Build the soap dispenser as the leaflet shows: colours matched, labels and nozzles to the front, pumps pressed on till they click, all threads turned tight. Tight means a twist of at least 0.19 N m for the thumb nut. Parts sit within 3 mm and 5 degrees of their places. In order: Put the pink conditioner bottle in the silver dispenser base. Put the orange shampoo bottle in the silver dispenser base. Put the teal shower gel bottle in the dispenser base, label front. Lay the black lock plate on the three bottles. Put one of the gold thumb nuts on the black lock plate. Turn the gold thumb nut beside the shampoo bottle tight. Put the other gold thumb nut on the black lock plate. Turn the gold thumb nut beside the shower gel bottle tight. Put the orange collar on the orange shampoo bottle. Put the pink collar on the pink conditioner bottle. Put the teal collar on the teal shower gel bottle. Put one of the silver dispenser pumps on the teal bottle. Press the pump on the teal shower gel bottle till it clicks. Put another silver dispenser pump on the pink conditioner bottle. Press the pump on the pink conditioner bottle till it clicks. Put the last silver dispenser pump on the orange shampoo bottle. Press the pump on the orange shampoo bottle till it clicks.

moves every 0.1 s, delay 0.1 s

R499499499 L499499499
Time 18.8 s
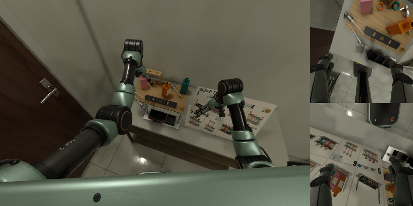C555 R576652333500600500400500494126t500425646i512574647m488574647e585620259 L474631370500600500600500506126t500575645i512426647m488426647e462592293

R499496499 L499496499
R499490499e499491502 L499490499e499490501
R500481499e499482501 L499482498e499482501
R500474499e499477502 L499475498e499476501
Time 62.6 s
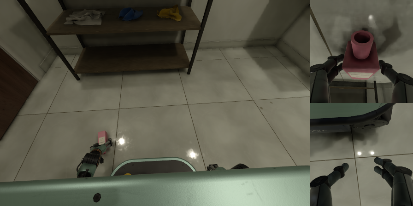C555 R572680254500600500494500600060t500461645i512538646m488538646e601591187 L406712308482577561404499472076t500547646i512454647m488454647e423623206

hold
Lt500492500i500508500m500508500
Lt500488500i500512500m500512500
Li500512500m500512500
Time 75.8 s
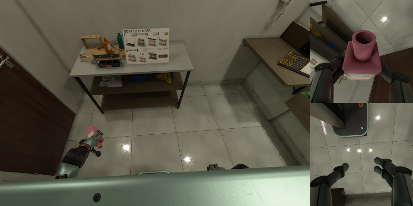C555 R572680254500600500494500600060t500461645i512538646m488538646e601591187 L405680307486576564435541437046t500532645i512469647m488469647e407612194

L499485498508473474500
L499486498507475475500
L499486498507475475500
L499486498507474474500
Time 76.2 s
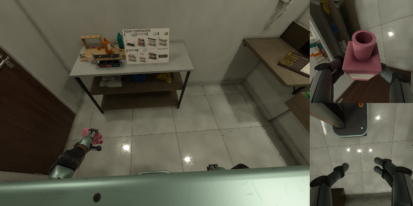C555 R572680254500600500494500600060t500461645i512538646m488538646e601591187 L405674306488573567480564426046t500532645i512469647m488469647e401608192

L499485498507474473500
L499485498507475473500
L499486498507475473500
L499486498506475473500
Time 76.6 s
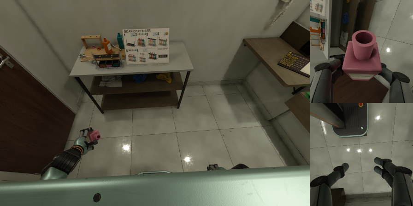C555 R572680254500600500494500600060t500461645i512538646m488538646e601591187 L405669306490570570530569435046t500532645i512469647m488469647e394602191

L499486499506475472500
L499486499506476472500
L499486498506477472500
L499485498505476472500
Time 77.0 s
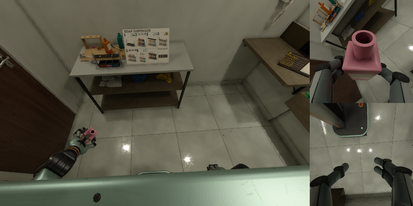C555 R572680254500600500494500600060t500461645i512538646m488538646e601591187 L404663305492568573574554458046t500532645i512469647m488469647e386595192

L499486498505477472500
L499486498505477472500
L499488499505480475500
L500491499504484481500
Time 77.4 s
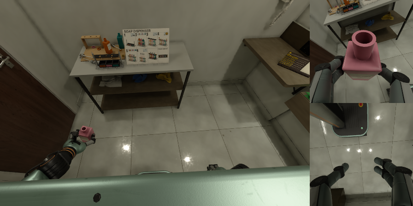C555 R572680254500600500494500600060t500461645i512538646m488538646e601591187 L404658304494565576597521489046t500532645i512469647m488469647e376585195

L500494499502490487500
L500496499501495494500
hold
hold
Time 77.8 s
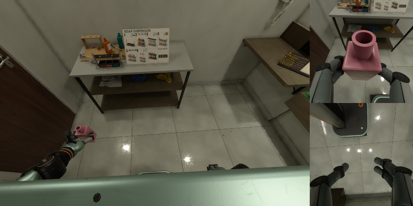C555 R572680254500600500494500600060t500461645i512538646m488538646e601591187 L404655304495563577600501505046t500532645i512469647m488469647e372580198

hold
B501500500
B506500500
B512500500
B519501500
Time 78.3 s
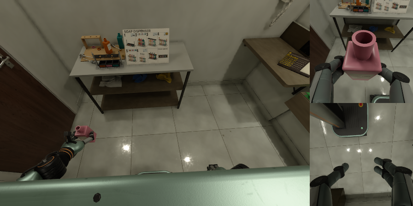C555 R572680254500600500494500600060t500461645i512538646m488538646e601591187 L404655304495563578600501506046t500532645i512469647m488469647e372580199

L500501504 B524501501
B531501501
B537501501
B543501500
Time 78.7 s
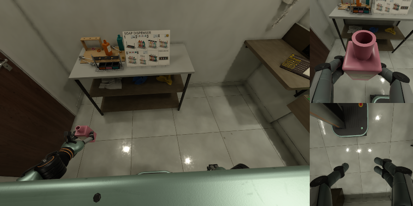C555 R572680254500600500494500600060t500461645i512538646m488538646e601591187 L403655304495563578600501506046t500532645i512469647m488469647e372580199

B548501501
B553501501
B557502501
B563502501
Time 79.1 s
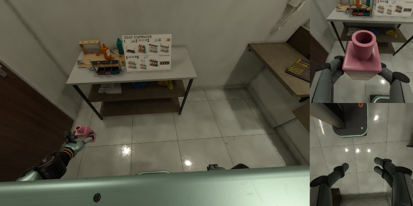C555 R572680254500600500494500600060t500461645i512538646m488538646e601591187 L403655304495563578600501506046t500532645i512469647m488469647e372580198

B565502501
B568501501
B572502501
B575502501
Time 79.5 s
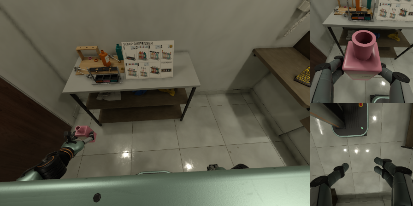C555 R572680254500600500494500600060t500461645i512538646m488538646e602591187 L404655304495563578600501506046t500532645i512469647m488469647e372580198

B576502501
B577502501
B580502501
B580502501
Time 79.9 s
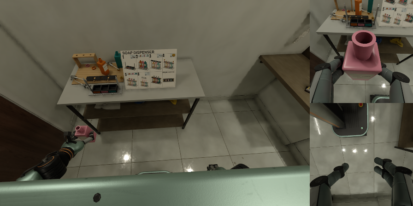C555 R572680254500600500494500600060t500461645i512538646m488538646e601591187 L404655304495563578600501506046t500532645i512469647m488469647e372580198

B578502502
B578503502
B576502501
B575502501
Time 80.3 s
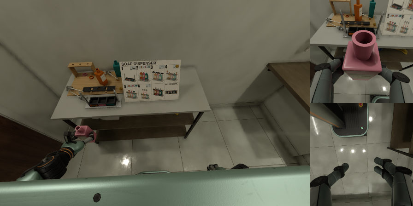C555 R572680253500600500494500600060t500461645i512538646m488538646e601591186 L403655304495563577600501506046t500532645i512469647m488469647e372580198

B572502501
B567502501
B565502501
B560501501
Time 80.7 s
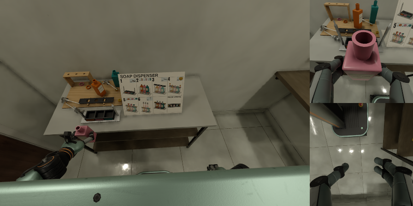C555 R572680253500600500494500600060t500461645i512538646m488538646e601591186 L404655304495563577600501506046t500532645i512469647m488469647e372580197

B556501501
B552501501
B548502501
B542501501
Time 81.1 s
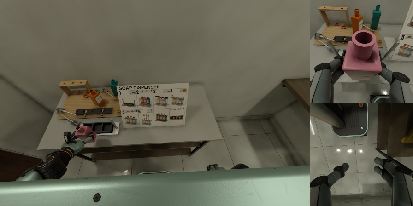C555 R572680253500600500494500600060t500461645i512538646m488538646e601591186 L403655304495563577600501506046t500532645i512469647m488469647e372580198

B536501501
B530501500
B523501500
R500499498 B517500500
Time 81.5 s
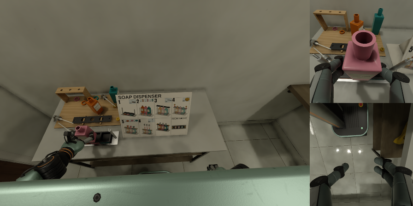C555 R572680253500600500494500600060t500461645i512538646m488538646e601591186 L404655303495563577600501506046t500532645i512469647m488469647e372580197

Lt500476493m500520494 B511500500
hold
hold
hold
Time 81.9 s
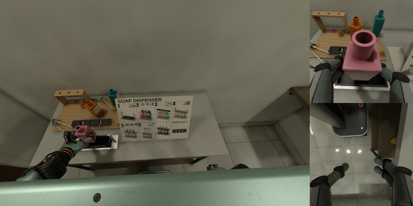C555 R572680253500600500494500600060t500461645i512538646m488538646e601591186 L404655303495563577600501506046t500532645i512469647m488469647e372580197

hold
hold
hold
L502509497
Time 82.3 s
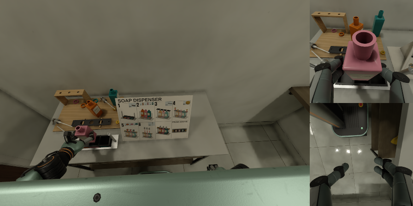C555 R572680254500600500494500600060t500461645i512538646m488538646e601591187 L404655304495563578600501506046t500532645i512469646m488469646e372580198

L504516494500499499500
L504513494
hold
hold
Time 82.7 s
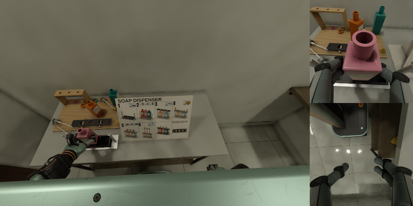C555 R572680254500600500494500600060t500461645i512538646m488538646e601591187 L405659302494563578600500507046t500532645i512469646m488469646e380587192

L500501501
hold
hold
hold
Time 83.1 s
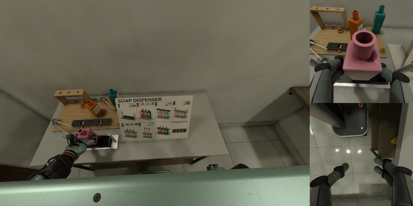C555 R572680254500600500494500600060t500461645i512538646m488538646e601591186 L405660302494563578600501507046t500532645i512469646m488469646e381587191

hold
L500499500
L500500500
L500502500
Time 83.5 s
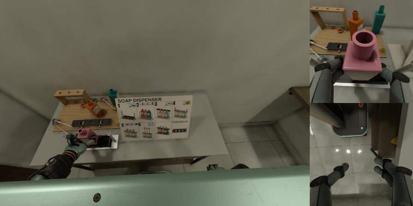C555 R572680254500600500494500600060t500461645i512538646m488538646e601591187 L405660302494563578600500507046t500532645i512469646m488469646e380587192

L500504501
L500504501500501500500
L500504501
L500504500
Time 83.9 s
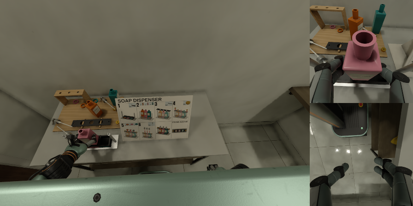C555 R572680254500600500494500600060t500461645i512538646m488538646e601591187 L405661302495563578600500506046t500532645i512469646m488469646e382589191

L500505500
L501505500
L501505500
L500505500
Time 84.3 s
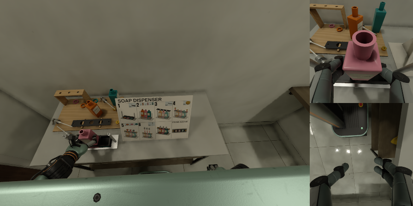C555 R572680254500600500494500600060t500461645i512538646m488538646e601591187 L405663302495563578600500506046t500532645i512469646m488469646e384591190

L500505500
L500505500
L500505500
L500505500
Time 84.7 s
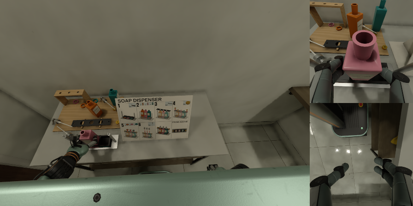C555 R572680254500600500494500600060t500461645i512538646m488538646e601591187 L405665302495563578600500506046t500532645i512469646m488469646e387593189

L500505500
L500505500
L501505500
L501505500
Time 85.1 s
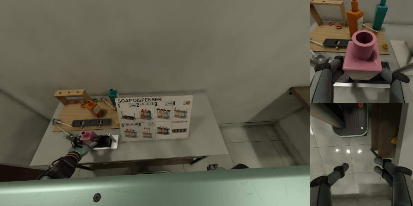C555 R572680254500600500494500600060t500461645i512538646m488538646e601591187 L404668302495563578600501506046t500532645i512469646m488469646e390596188

L500505500
L500505500
L500504501
hold
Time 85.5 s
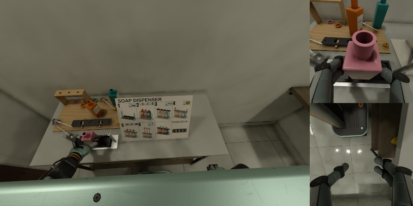C555 R572680254500600500494500600060t500461645i512538646m488538646e601591187 L405670302495563578600501506046t500532645i512469646m488469646e392598188

L500499500
hold
hold
L500500500
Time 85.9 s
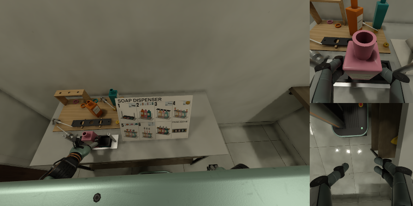C555 R572680254500600500494500600060t500461645i512538646m488538646e601591187 L405670302495563578600501506046t500532645i512469646m488469646e392598188

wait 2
Lt500483496i500515496m500514496
Lt500495499i500504499m500504499
Lt500501500i500499500m500499500
Lt500502500i500498500m500498500
Lt500503500i500497500m500497500
Lt500504500i500496500m500496500
Lt500506500i500494500m500494500
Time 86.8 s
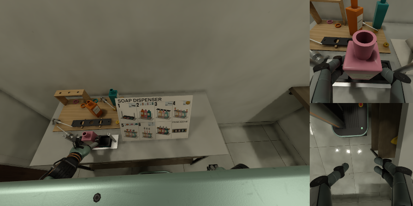C555 R572680254500600500494500600060t500461645i512538646m488538646e601591187 L405670302495563578600500506052t500536646i512466646m488466646e392598188

Lt500504500
hold
hold
L500498500t500504500i500495500m500495500
L500495499i500496500
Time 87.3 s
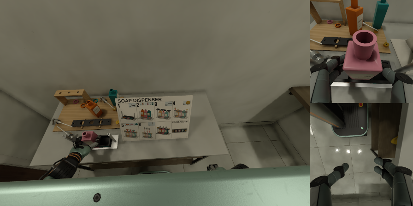C555 R572680254500600500494500600060t500461645i512538646m488538646e601591187 L405670302495563578600500506061t500540646i512461646m488461646e392598188

L500489498
L500480496
L500473494
L500469494
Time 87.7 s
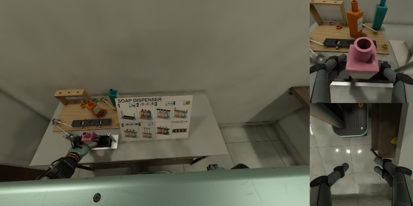C555 R572680254500600500494500600060t500461645i512538646m488538646e601591187 L404666301495563578600500506069t500544646i512458646m488457646e387593188

L501471495
L501481497
L501493500
L500498500
